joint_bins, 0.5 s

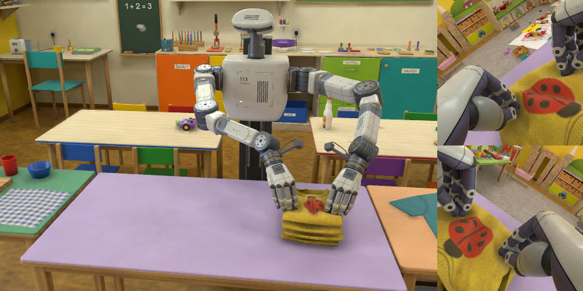R joints 77 -7 -84 44 43 -39 56, 753 157 91, 22 27 -94, 94 22 28, 0, tips 15 49 122, 24 52 126, 3 50 125, -13 47 122, -28 49 110. L joints 93 41 -115 58 141 -22 -30, 766 273 92, 19 -28 -94, -91 31 -28, 0, tips 15 -46 124, 21 -54 125, 4 -49 125, -13 -47 122, -28 -50 109. Torso joints 578. Camera 1933 89 752, -92 -13 -37, -13 99 -1

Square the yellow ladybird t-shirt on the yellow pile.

127 128 130 127 127 129 126 1 128 127 128 128 129 129 128 128 128 128 128 128 128 128 128 123 129 137 127 116 126 134 0 129 124 125 128 130 127 128 129 127 128 128 128 128 128 128 128
